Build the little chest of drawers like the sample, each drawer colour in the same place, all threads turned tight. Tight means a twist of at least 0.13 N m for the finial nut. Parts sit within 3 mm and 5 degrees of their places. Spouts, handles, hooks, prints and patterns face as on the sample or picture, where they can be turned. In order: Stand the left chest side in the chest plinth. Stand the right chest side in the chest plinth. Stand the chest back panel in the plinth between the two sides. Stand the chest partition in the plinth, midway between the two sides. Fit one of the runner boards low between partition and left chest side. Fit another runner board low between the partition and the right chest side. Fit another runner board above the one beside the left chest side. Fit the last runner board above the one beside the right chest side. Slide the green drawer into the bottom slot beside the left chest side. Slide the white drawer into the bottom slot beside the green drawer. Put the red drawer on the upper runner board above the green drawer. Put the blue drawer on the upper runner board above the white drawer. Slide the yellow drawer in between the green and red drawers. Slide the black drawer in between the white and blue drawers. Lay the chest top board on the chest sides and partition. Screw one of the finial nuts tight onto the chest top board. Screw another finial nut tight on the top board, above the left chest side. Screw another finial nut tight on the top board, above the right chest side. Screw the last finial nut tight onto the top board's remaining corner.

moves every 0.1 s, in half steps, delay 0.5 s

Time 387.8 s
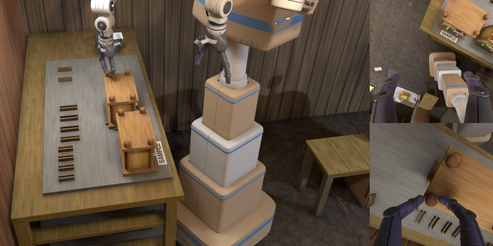C538 R430761671500600500567500426029t500477646i500523647e447662714 L533698577500600500434500575126t500575646i500426647e581620556

R504496501500392500500
R503496502500388500500
R502496501500390500500e501496488
R504496501500390500500
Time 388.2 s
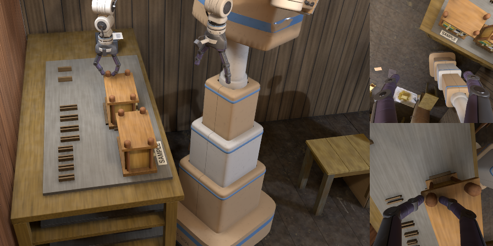C538 R430760671500600500600500500029t500477646i500523647e447658712 L533698577500600500434500575126t500575646i500426647e581620556

R503496502500390500500e501504496
R502496501500388500500
R502498501500390500500e502504494
R503496500500390500500e502506497
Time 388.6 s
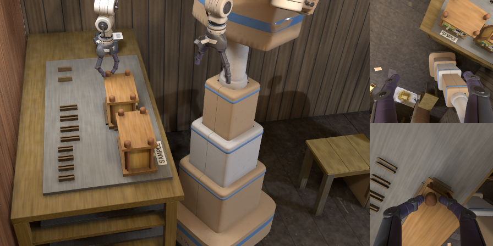C538 R430760671500600500568500573029t500477646i500523647e447654710 L533698577500600500434500575126t500575646i500426647e581620556

R503496502500388500500
R503496502500388500500
R503496500500388500500
R504496501500396500500
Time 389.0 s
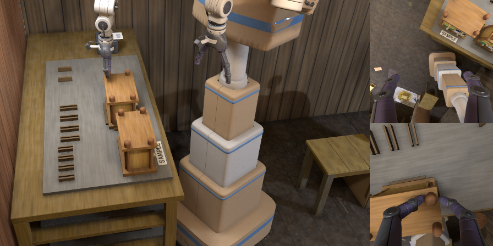C538 R430760671500600500492500600029t500477646i500523647e447654710 L533698577500600500434500575126t500575646i500426647e581620556

R504496501500438500500
R503496500500476500500
hold
hold
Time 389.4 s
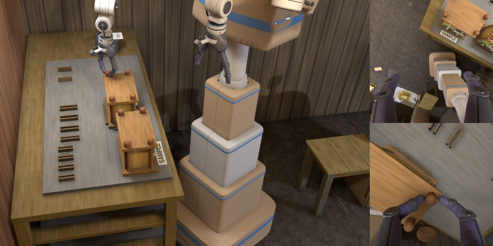C538 R430760671500600500421500561029t500477646i500523647e447653709 L533698577500600500434500575126t500575646i500426647e581619556

R502498501500502500500t500504500i500494500
hold
R503496500500506500500t500504500
R503496500500516500500t500499500i500494500
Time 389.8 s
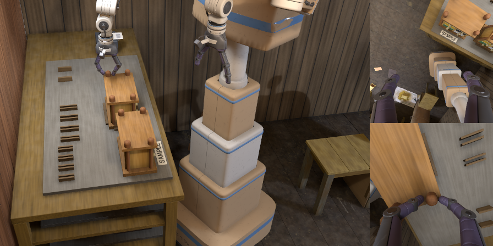C538 R430760671500600500401500515029t500477646i500523647e447650707 L533698577500600500434500575126t500575646i500426647e581619556

R503496500499552502500t500502499i500496498
R503496502499590502500t500505498i500492497
R505498504500608500500
R504498501500614500500
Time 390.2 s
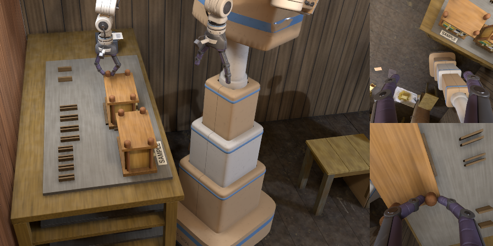C538 R430760671500600500401500516023t500480646i500519647e447650707 L533698577500600500434500575126t500575646i500426647e581619556

R504496501500614500500t500504499
R504496501500614500500
R504496501500614500500
R504496501500612500500
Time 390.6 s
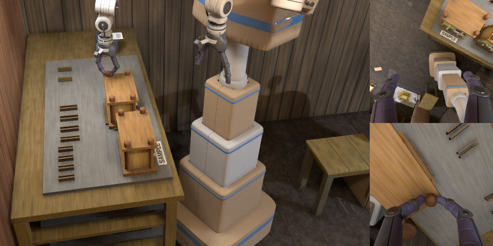C538 R430760671500600500414500551021t500480646i500517647e447652709 L533698577500600500434500575126t500575646i500426647e581619556

R506498499500610500500
R506498499500612500500
R504496498500612500500
R503496500502612501500
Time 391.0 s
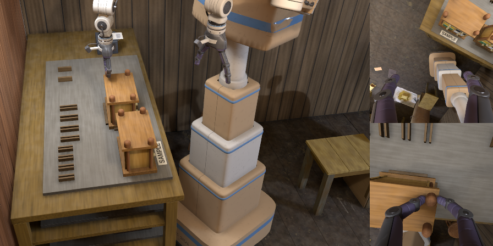C538 R430760671500600500482500598020t500481645i500517647e447657711 L533698577500600500434500575126t500575646i500426647e581619556

R503496500502614501500
R504496498499612502500
R503496500499614502500
R501496498500614500500
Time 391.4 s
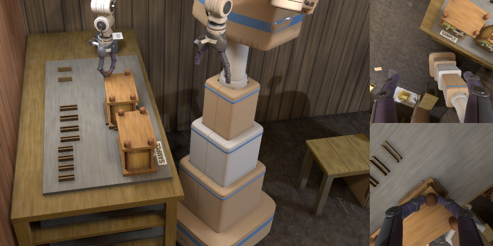C538 R430760671500600500562500579020t500481646i500517647e447661714 L533698577500600500434500575126t500575646i500426647e581619556

R501498498500612500500e503510492
R503496500499610502500
R503496500500612500500
R502498501500614500500e503506490
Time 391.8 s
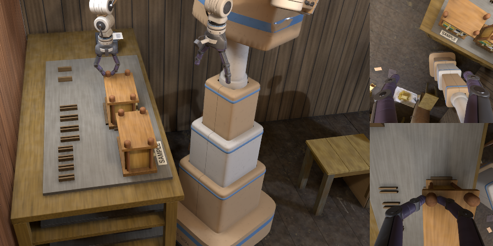C538 R430760671500600500600500507020t500481646i500517647e448666715 L533698577500600500434500575126t500575646i500426647e581620556

R503496502502612501500
R503496502502614501500e502500491
R502498501499612502500e499498494
R502496501499612502500
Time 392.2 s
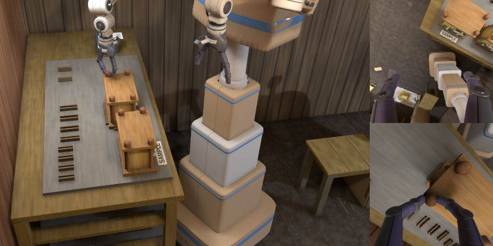C538 R430760671500600500571500430020t500481646i500517647e449668716 L533698577500600500434500575126t500575646i500426647e581620556

R503496502500614500500e502500494
R503498502500614500500
R503496502500614500500e502504494
R503496502500614500500
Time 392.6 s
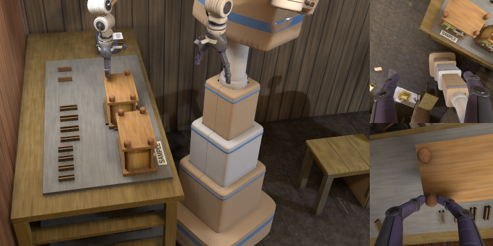C538 R430760671500600501494501400020t500481646i500517647e449670715 L533698577500600500434500575126t500575646i500426647e581620556

R503498502499614502500
R505498504499604502500
R505496504500566500500
R505496504500524500500
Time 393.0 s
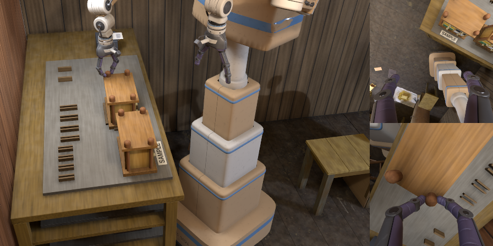C538 R430761671500600500422500438020t500481646i500517647e449670715 L533698577500600500434500575126t500575646i500426647e581620556

hold
R504496501
Rt500503499i500495498
R504496501500498500500t500501500i500498500
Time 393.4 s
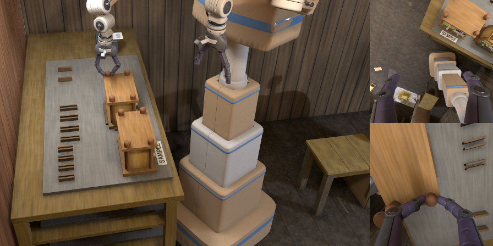C538 R430761671500600500401500516020t500481646i500517647e450673716 L533698577500600500434500575126t500575646i500426647e581620556

R504496501500494500500t500499500i500501500
R504496501500480500500t500497500i500503500
R504498501500464500500t500496500i500503500
R503498502500434500500t500498500
R502496501500406500500
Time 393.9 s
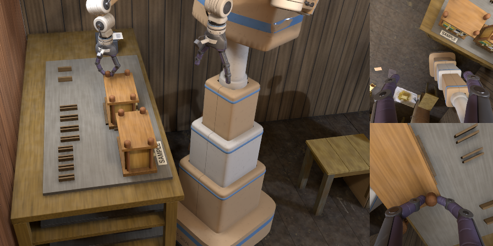C538 R430761671500600500404500526020t500481646i500518647e450673716 L533698577500600500434500575126t500575646i500426647e581620556

R503494500500392500500i500502500e494478488
R504496501500390500500
R503496500500392500500t500499500
R503496500500390500500
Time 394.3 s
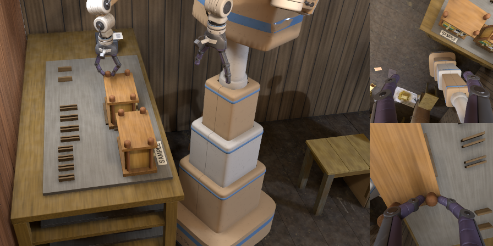C538 R430761671500600500400500506026t500478646i500520647e450673716 L533698577500600500434500575126t500575646i500426647e581620556

R504496501500388500500
R503496502500392500500
R503496502500390500500
R504496501500392500500e496480485
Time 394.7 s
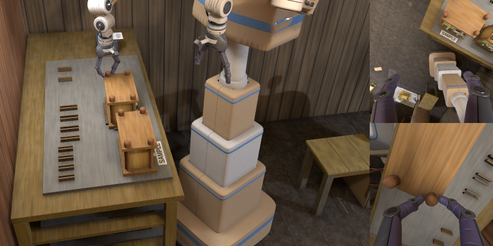C538 R430761671500600500426500433028t500478646i500522647e449669716 L533698577500600500434500575126t500575646i500426647e581620556

R503496500500392500500
R503496500500390500500
R504496501500390500500
R503496502500390500500
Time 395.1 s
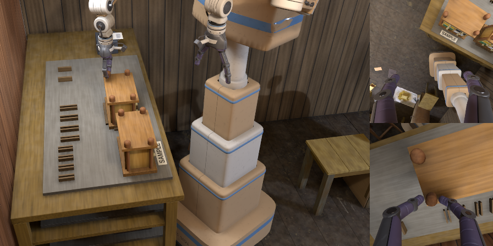C538 R430760671500600500500500400029t500477646i500523647e448666715 L533698577500600500434500575126t500575646i500426647e581620556

R503496502500392500500
R503496500500392500500e500480483
R503496500500390500500
R504496501500390500500
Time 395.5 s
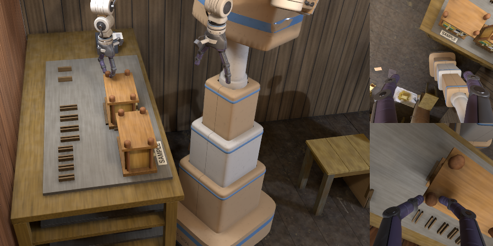C538 R430760671500600500573500432029t500477646i500523647e448662714 L533698577500600500434500575126t500575646i500426647e581620556

R504496501500392500500
R503496502500398500500
R503496502500436500500
R503496500499478502500
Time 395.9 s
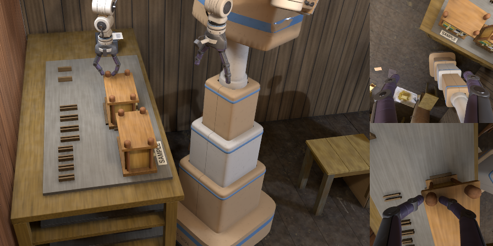C538 R430760671500600500600500507029t500477646i500523647e447659712 L533698577500600500434500575126t500575646i500426647e581620556

hold
hold
R503496502t500505500i500494499
R503498502500502500500
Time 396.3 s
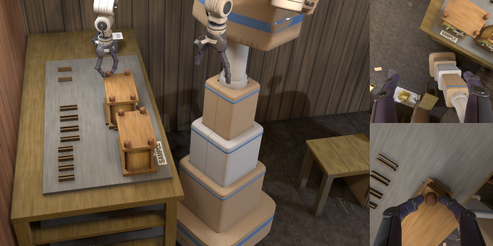C538 R430760671500600500567499574029t500477646i500523647e447655710 L533698577500600500434500575126t500575646i500426647e581620556

R502498501500506500500i500494500
R502496501500516500500i500495500
R503496502500552500500t500502499i500496498
R504498501500588500500t500504498i500493497
R504498501500606500500
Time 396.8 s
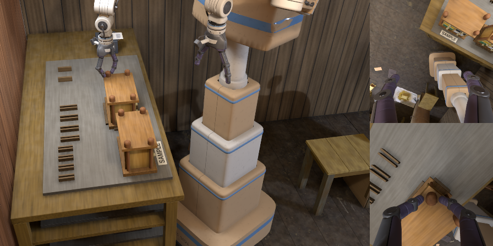C538 R430760671500600500564500577028t500477646i500522647e447654710 L533698577500600500434500575126t500575646i500426647e581620556

R503496500500610500500t500505499i500493498
R503496500500610500500
R503496500500612500500
R504496501502612501500
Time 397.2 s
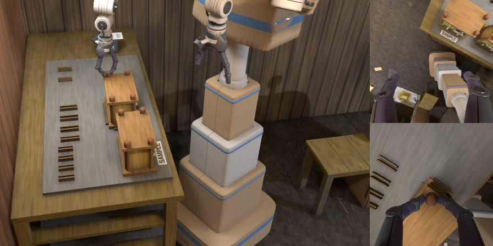C538 R430760671500600500578500563021t500481646i500518647e447655711 L533698577500600500434500575126t500575646i500426647e581620556

R504496501502610501500e504512495
R503498500500612500500
R502496501499610502500
R503496502499610502500
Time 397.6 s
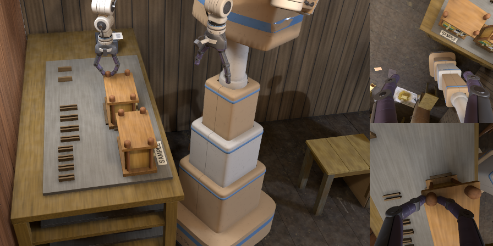C538 R430760671500600500599500488020t500481646i500518646e447660713 L533698577500600500434500575126t500575646i500426647e581620556

R505498504500602500500
R503498502500564500500
R503496502500524500500
R503496502500504500500
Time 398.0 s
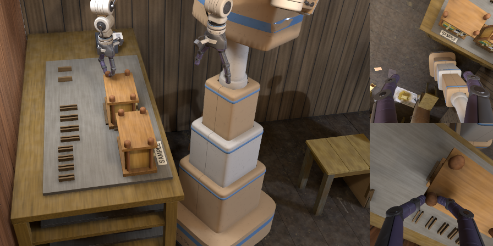C538 R430760671500600501557500418020t500481646i500518646e448663714 L533698577500600500434500575126t500575646i500426647e581620556

hold
R504498501500502500500t500507498i500488496
R504496501500508500500t500515494i500477490
R504496501500518500500t500523489i500465481
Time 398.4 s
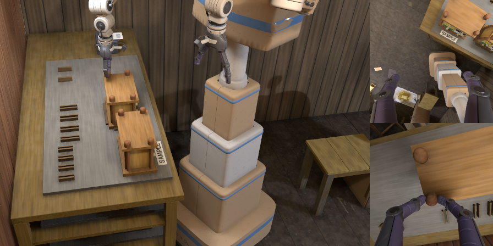C538 R430760671500600500493500400020t500482646i500518647e448667715 L533698577500600500434500575126t500575646i500426647e581620556

R502496501500536500500t500526487i500462478
R502496501500556500500i500462478
R504496501499570502500
R504496501499574502500
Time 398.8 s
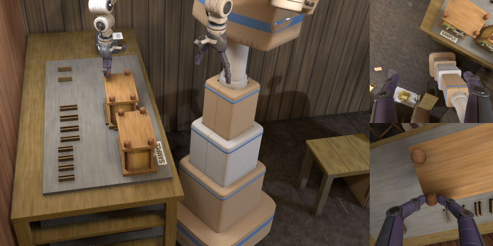C538 R430760671500600500490500400020t500482646i500518647e448667715 L533698577500600500434500575126t500575646i500426647e581620556

R504494501500546500500
R504494501500518500500
hold
hold
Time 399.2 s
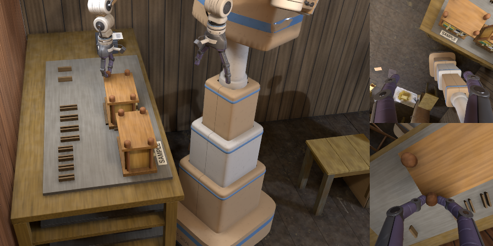C538 R430761671500600500464500407017t500483645i500517646e449668715 L533698577500600500434500575126t500575646i500426647e581620556

hold
hold
R504494498
R505492496
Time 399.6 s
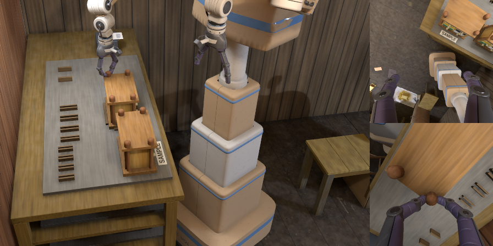C538 R430761671500600500434500425017t500483645i500517646e449670716 L533698577500600500434500575126t500575646i500426647e581620556

hold
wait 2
R504492498500518500500e500494490
R504494498500534500500
R504494498500526500500
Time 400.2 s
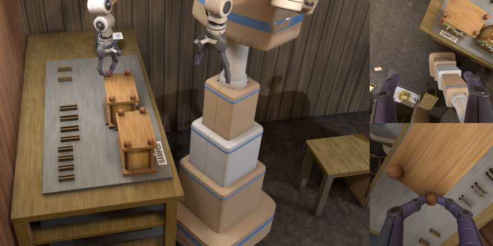C538 R430761671500600500434500424017t500483645i500516646e449670716 L533698577500600500434500575126t500575646i500426647e581620556

hold
hold
R504492498500516500500
R504492498500530500500e499492492
R504494498499522502500e496490489
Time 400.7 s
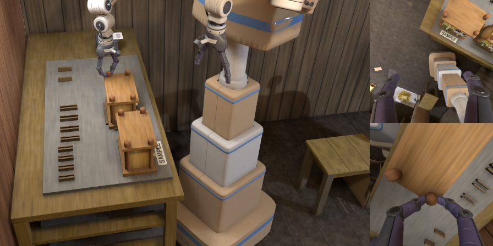C538 R430761671500600500426500433017t500483645i500516646e449670716 L533698577500600500434500575126t500575646i500426647e581619556

hold
hold
R504494498500502500500
Rt500520491i500471486
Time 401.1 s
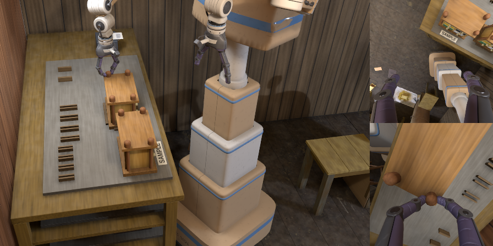C538 R430761671500600500421500439017t500483646i500516646e449670716 L533698577500600500434500575126t500575646i500426647e581620556

Rt500507498i500489497
R504492498t500499500i500501500
Rt500497500i500503500
Rt500495499i500505499
Rt500483499i500517499
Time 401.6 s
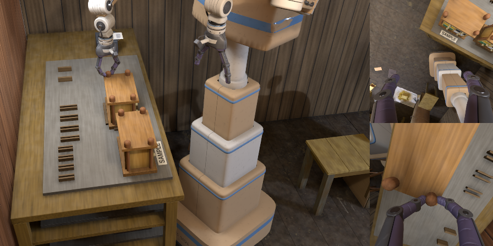C538 R430761671500600500416500446017t500483646i500517646e449669715 L533698577500600500434500575126t500575646i500426647e581620556

Rt500480500i500520500
Rt500486500i500515500
hold
hold
R503494502
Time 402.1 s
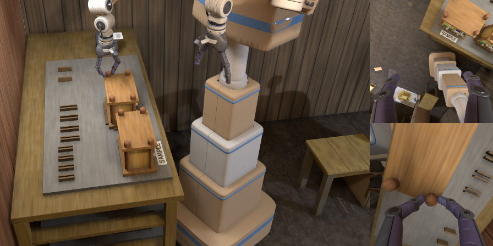C538 R430760670500600500415500447024t500479646i500519646e449668715 L533698577500600500434500575126t500575646i500426647e581620556

R503478502
R504462501
R512458497502496501500e494470495
R522464494502492501500e493466492
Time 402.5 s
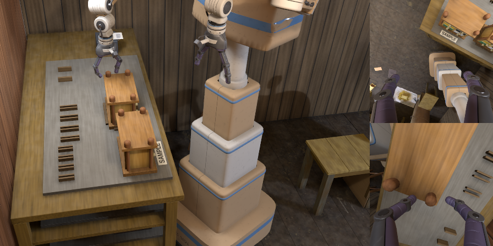C538 R430760670500600500415500447059t500461646i500537646e449668715 L533698577500600500434500575126t500575646i500426647e581620556

R545476486503486502500e496472485
R570486479505476504500e499476474
R594488477504468505500e499472467
R609486481503466502500e501470461
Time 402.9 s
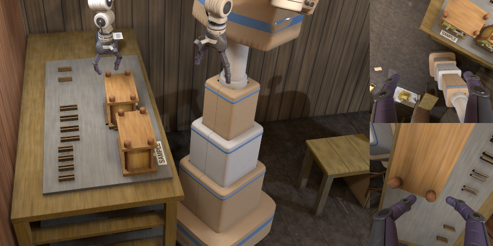C538 R431755670500600500415500447060t500461646i500538646e448667716 L533698577500600500434500575126t500575646i500426647e581620556

R610494492501468498500e504488464
R607504499500472497500e508504466
R588516505500478497500e509522474
R574526507499480494500e510528480
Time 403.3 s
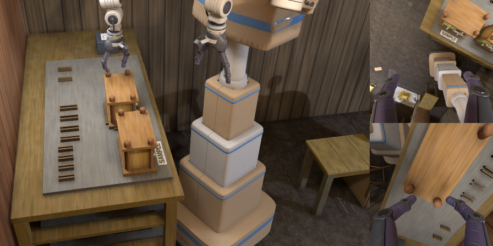C538 R442751667497600502424499435060t500461646i500538646e447660714 L533698577500600500434500575126t500575646i500426647e581619556

R564546510499484494500
R563560512498486496500
R550554510498488496500
R532538507500492497500
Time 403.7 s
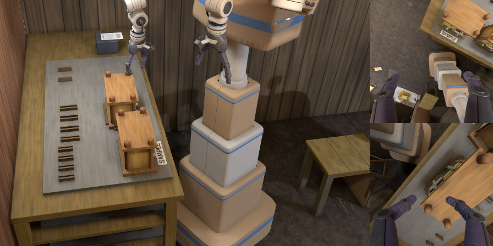C538 R464751665496600501441499419060t500461646i500538646e448657707 L533698577500600500434500575126t500575646i500426647e581620556

R518518506
hold
R502498501
hold
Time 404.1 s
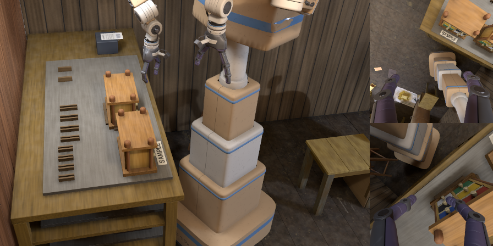C538 R478762667499600500451500413060t500461646i500538646e450666704 L533698577500600500434500575126t500575646i500426647e581620556

hold
hold
hold
hold
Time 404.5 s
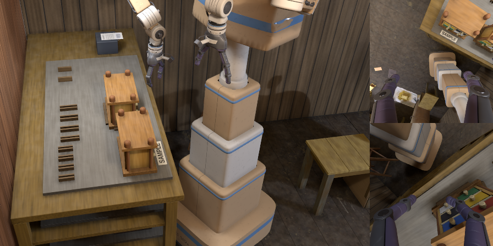C538 R481766667500600501453500412060t500461646i500538646e452670703 L533698577500600500434500575126t500575646i500426647e581620556

hold
hold
hold
hold
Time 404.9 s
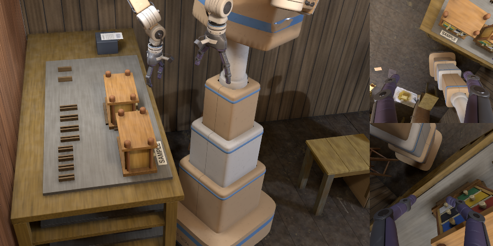C538 R481766667500600501453500412060t500461646i500538646e452670703 L533698577500600500434500575126t500575646i500426647e581620556

hold
hold
hold
hold
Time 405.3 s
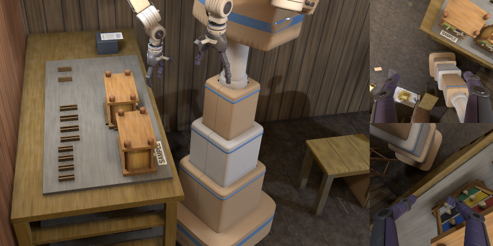C538 R481766667500600501453500412060t500461646i500538646e452670703 L533698577500600500434500575126t500575646i500426647e581620556

done
